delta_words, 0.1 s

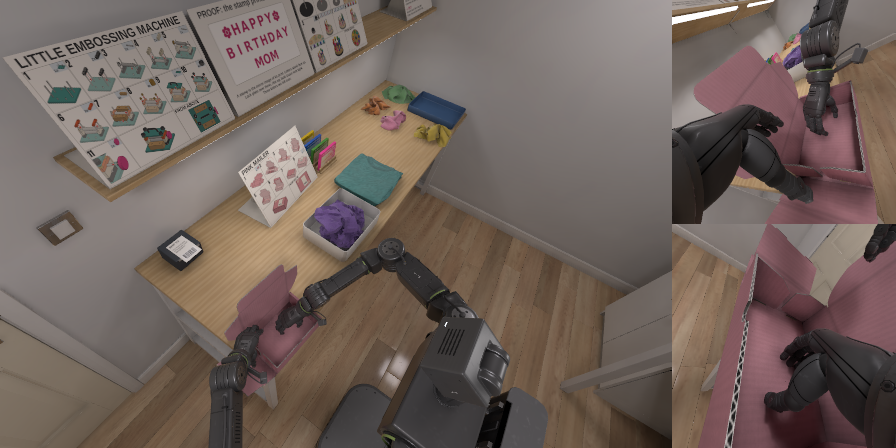R -33 1155 432, -1 100 0, -92 -1 -39, 47, tips 12 9 104, 17 70 105, 3 68 105, -10 69 102, -23 71 92. L -125 1013 317, 12 98 17, -4 17 -98, 81, tips 12 11 103, 18 -89 104, 3 -89 105, -11 -90 102, -24 -87 86. Base. Camera 1169, 9 77 63, 99 -12 0

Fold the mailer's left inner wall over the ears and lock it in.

R right 2 down 12 tipaway 0 close 2t501503500i501500500m500501501r500500500 L left 7 down 3 near 9 cw 1t500498500i500502501m500501500r500499500l500500500 B500500500
